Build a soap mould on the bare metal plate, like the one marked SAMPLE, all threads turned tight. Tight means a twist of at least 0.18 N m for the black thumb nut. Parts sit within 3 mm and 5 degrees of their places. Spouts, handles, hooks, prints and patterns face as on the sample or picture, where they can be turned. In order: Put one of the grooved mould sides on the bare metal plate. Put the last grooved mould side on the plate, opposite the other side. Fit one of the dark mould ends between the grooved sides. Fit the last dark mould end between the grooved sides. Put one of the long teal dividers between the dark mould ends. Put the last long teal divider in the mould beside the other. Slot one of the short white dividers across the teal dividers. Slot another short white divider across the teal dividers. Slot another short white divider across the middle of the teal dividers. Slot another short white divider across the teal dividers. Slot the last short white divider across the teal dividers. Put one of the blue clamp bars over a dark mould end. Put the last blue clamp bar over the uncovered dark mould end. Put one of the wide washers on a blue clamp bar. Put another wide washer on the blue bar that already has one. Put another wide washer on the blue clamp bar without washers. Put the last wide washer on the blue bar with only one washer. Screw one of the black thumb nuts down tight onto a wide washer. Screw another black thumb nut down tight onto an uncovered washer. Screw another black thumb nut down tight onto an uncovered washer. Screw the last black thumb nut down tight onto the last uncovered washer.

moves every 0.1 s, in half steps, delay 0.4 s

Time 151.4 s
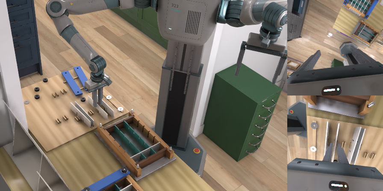C541 R463854639500600501422500437019e410742689 L621722542500600500404500529128e685668598

hold
R502498501500500500481
hold
hold
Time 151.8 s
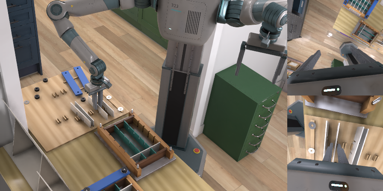C541 R463859640500600501422500438019e411744688 L621722542500600500404500529128e685668598

hold
hold
hold
R501482503
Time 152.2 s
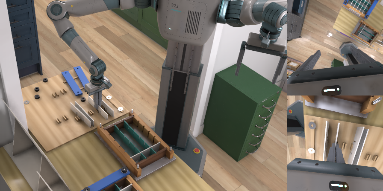C541 R463859639500600501422500437003e411744687 L621722542500600500404500529128e685668598

R501462503
R502424501
R506396494500496500500e487450518
R530384467500476500500e495448476
R558394434500452500500
R584420401500430500500
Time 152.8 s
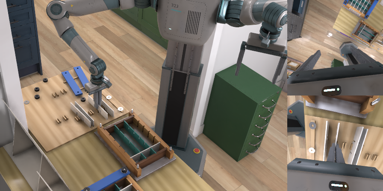C541 R463858639500600501422500437003e411743688 L621722542500600500404500529128e685668598

R601448380500420500500
R608468371500416500500
R612480368500416500500e576490322
R614488369498416499500e588490329
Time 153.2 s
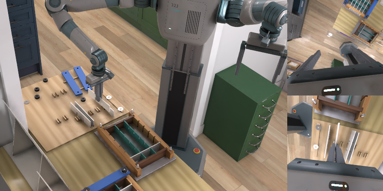C541 R466841635500600500429500430003e410736687 L621721543500600500404500529128e685668598

R614494369498416499500
R614500369498416499500
R613504366497416501500
R613512366498416499500
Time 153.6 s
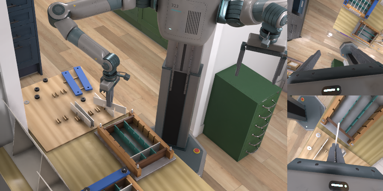C541 R482834615500600501466501406003e418735661 L621722542500600500404500529128e684668598

R611522370498418499500
R599534386498426499500e619524404
R581544406497436498500e604532426
R554546438496458500500e576530451
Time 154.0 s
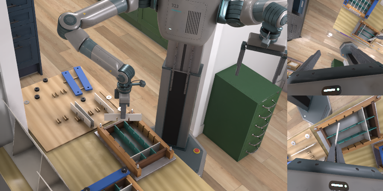C541 R500834594500600501512501401003e434734636 L621722542500600500404500529128e685668598

R529542466
R510530487
R501516498498498499500
hold
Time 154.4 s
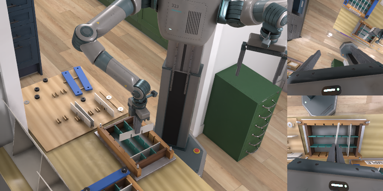C541 R515838577500600502548502412003e453737619 L621722542500600500404500529128e685668598

hold
hold
hold
hold
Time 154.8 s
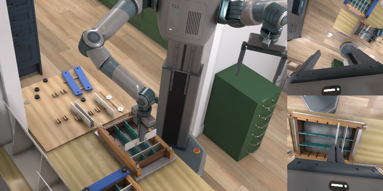C541 R520844570500600500560500420003e459740616 L621722542500600500404500529128e685668598

R495498504
hold
hold
hold
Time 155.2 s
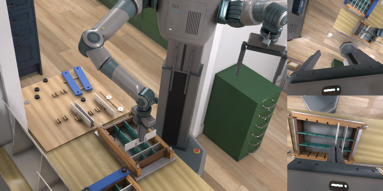C541 R520845570500600500560500420003e458741616 L621722542500600500404500529128e685668598

hold
R499498502498498499500
R499500502
R499502502
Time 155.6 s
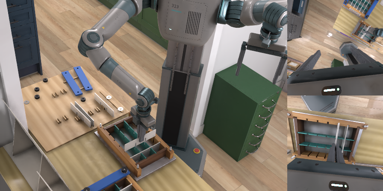C541 R520845570500600500560500420003e458741617 L621722542500600500404500529128e685668598

R498504503502500501500
R498506503
R498508503
R498508503
R498508503
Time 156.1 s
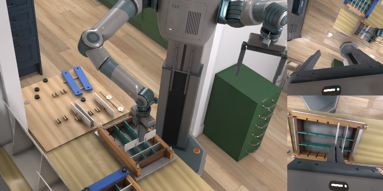C541 R520845570500600499560499420003e458741617 L621722542500600500404500529128e685668598

hold
hold
hold
R499498502
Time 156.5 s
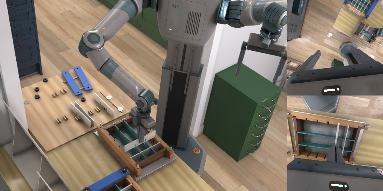C541 R520846570500600500560501420003e459742616 L621722542500600500404500529128e685668598

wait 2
R499510502
R498522503
R498534503
R498540503
R501540503
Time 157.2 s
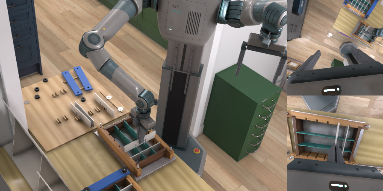C541 R520847570500600500560501420003e459742616 L621722542500600500404500529128e685668598

R501538503
R499528502
R499520502
R498512503
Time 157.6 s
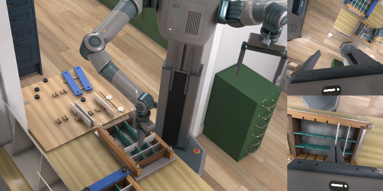C541 R520853570500600501560501420003e460745617 L621722542500600500404500529128e685668598

hold
hold
hold
R498502503500500500513
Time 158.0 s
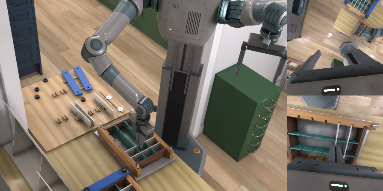C541 R520857570500600501560501420003e461749617 L621722542500600500404500529128e685668598

hold
hold
hold
R500486504
R500468504
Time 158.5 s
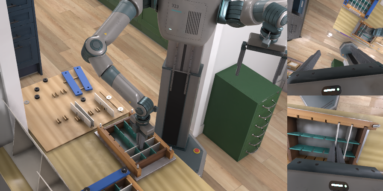C541 R520858570500600500560500420003e461749617 L621722542500600500404500529128e685668598

R494440510500502500500e485460498
R484414523500504500500
R465406554500520500503
R440422593500546500500
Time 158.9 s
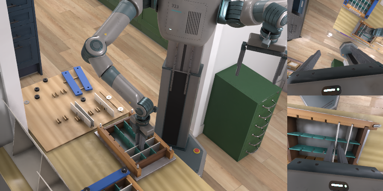C541 R520858570500600500560500420016e461750617 L621722542500600500404500529128e685668598

R420446625501570498500
R406468644501584498500
R402480651501590498500e381492616
R402488656501592498500
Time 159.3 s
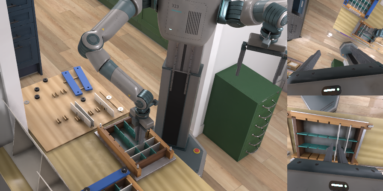C541 R519849572499600500559500419016e456742618 L621722542500600500404500529128e685668598

R402494656502592501500
R402498656502592501500
R403504654502592501500
R403510654503592499500
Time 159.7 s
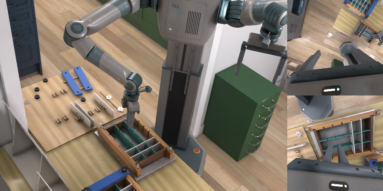C541 R507840590500600499527499404019e437738633 L621722542500600500404500529128e685668598

R405518651503590499500
R409528644503588499500e446504672
R424536620502574501500e464504640
R448544588502550501500e481508593
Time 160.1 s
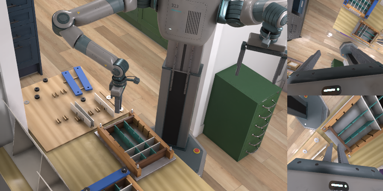C541 R489839617500600499471499404019e421739657 L621722542500600500404500529128e685668598

R471540550500526500500e494508547
R487526523e499506518
R496512507500504500500
hold
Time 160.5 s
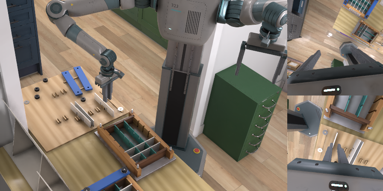C541 R474843640501600500430500429019e411741684 L621722542500600500404500529128e685668598

hold
hold
hold
hold
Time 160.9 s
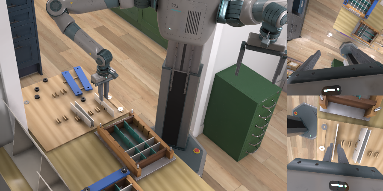C541 R470849646501600500422501438019e410742691 L621722542500600500404500529128e684668598

R503498502
R504498500
hold
hold
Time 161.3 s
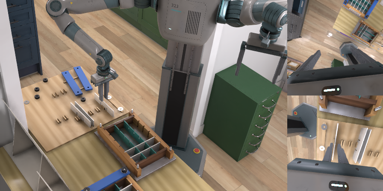C541 R470849646501600500422501438019e410742691 L621722542500600500404500529128e684668598

hold
R501512503
R501526503
R501542503
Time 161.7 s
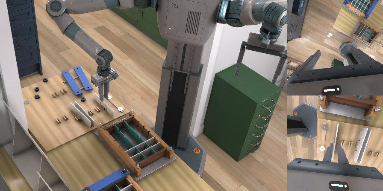C541 R471849646501600500422501438019e410742691 L621722542500600500404500529128e684668598

R502548501
R502544501
R501534503
R501520503
R501510503
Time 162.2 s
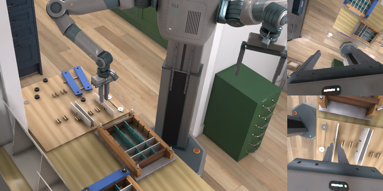C541 R471851646501600500422501438019e410743690 L621722542500600500404500529128e684668598

hold
hold
hold
R502500501499500502481
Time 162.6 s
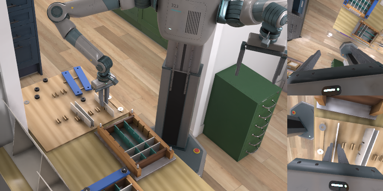C541 R471858646501600500422501438019e411747688 L621722542500600500404500529128e684668598

hold
hold
hold
hold
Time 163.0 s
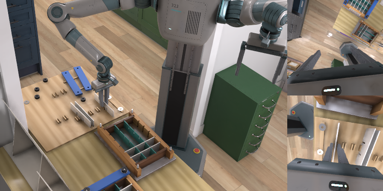C541 R471859646501600500422501438019e411747688 L621722542500600500404500529128e684668598

hold
R501482503
R501458503
R501420498500498500500
R508390491500492500500e488448509
R528382459500468500500e497444461
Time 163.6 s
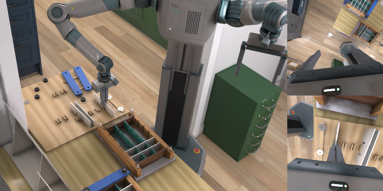C541 R471859646500600500422500438003e412747688 L621722542500600500404500529128e684668598

R552394421500440500500e515458405
R575424384502418501500e533470349
R590450362502408501500e554480321
R596472352502404501500e569482314
